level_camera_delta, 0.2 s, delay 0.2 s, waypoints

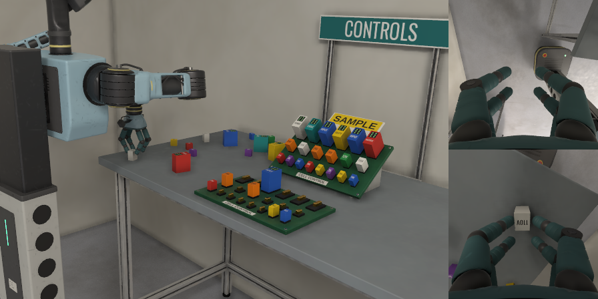R -318 505 1679, 0 100 -1, -92 0 40, 25, tips 19 -20 132, 19 21 131, -19 21 131, -19 -21 131. L -611 320 1834, 0 100 0, 77 0 -63, 34, tips 19 25 131, 19 -25 131, -19 -25 131, -19 25 131. Base. Camera 541, 1 28 96, 100 -2 0

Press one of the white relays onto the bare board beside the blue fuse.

R500502500501499500479t500504499i500495499m500494499r500506499 L500500500500500500501t500500500i500500500m500500500r500500499 B501500500
